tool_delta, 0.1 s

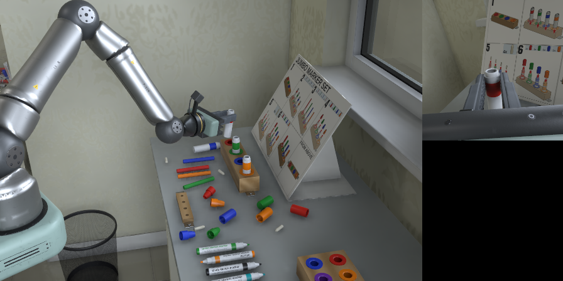R 38 629 1388, 74 14 66, 66 8 -75, 21. Base. Camera 763, -1 46 89, 100 2 0

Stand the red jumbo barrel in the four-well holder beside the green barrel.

R494509495499515492480 B500500500
